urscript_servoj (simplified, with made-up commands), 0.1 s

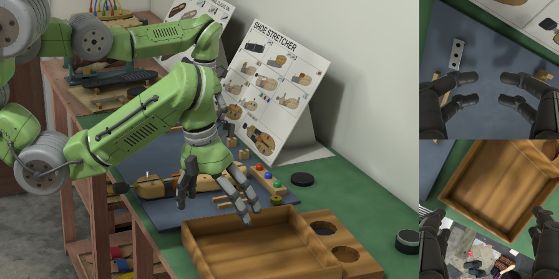R joints 30 -29 61 96 119 157 145, 403 -350 144, 23 -1 -97, 50 -86 12, 126, tips 18 -74 147, 18 74 147, -18 74 147, -18 -74 147. L joints 1 24 48 20 144 113 -104, 626 203 50, 0 -1 -100, 40 -92 1, 28, tips 18 22 130, 18 -22 130, -18 -22 130, -18 22 130. Torso joints 733. Base. Camera -99 -1367 816, 39 82 -43, 91 -42 2
right: servoj([0.5163, -0.4989, 1.0681, 1.6679, 2.0703, 2.7447, 2.5296])
right: rq_move(0)
right: set_thumb([0.018, -0.074, 0.147])
right: set_index([0.018, 0.074, 0.147])
right: set_middle([-0.018, 0.074, 0.147])
right: set_ring([-0.018, -0.074, 0.147])
left: servoj([0.0149, 0.4157, 0.8386, 0.3565, 2.5053, 1.9712, -1.8209])
left: rq_move(199)
left: set_thumb([0.018, 0.022, 0.130])
left: set_index([0.018, -0.022, 0.130])
left: set_middle([-0.018, -0.022, 0.130])
left: set_ring([-0.018, 0.022, 0.130])
set_torso([0.733])
set_base([0.000, 0.000, 0.0000])

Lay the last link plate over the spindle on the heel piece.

left: servoj([0.0891, 0.4647, 0.7991, 0.3116, 2.5305, 1.9135, -2.0580])
set_base([0.000, 0.000, 0.0001])
